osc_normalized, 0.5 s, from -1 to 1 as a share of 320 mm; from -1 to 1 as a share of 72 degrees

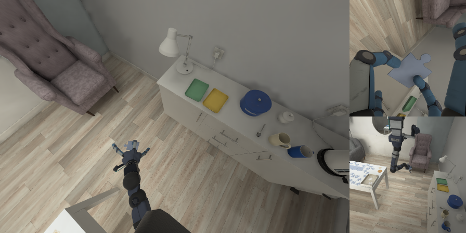R 172 299 185, 36 62 -69, 82 14 55, 39, tips 0 -28 132, 102 0 138, 0 27 132, -102 0 138. Base. Camera 246 31 926, 30 20 -93, 56 -83 0

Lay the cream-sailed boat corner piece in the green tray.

[0.000, 0.000, 0.000, 0.000, 0.000, 0.000, 0.69, 0.000, 0.000, 0.000, 0.000, 0.000, 0.000, 0.000, 0.000, 0.000, 0.000, 0.000, 0.000, 0.490, -0.045, -0.001]
